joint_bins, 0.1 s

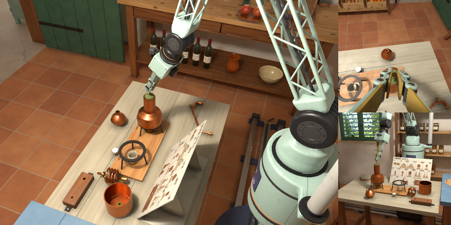R joints 17 31 133 -1 -11 0, 695 -201 313, 42 -13 -90, -29 -96 0, 12. Torso joints 220. Camera 281 789 1195, 22 -68 -70, -94 -33 3

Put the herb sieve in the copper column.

128 129 128 128 127 128 0 128
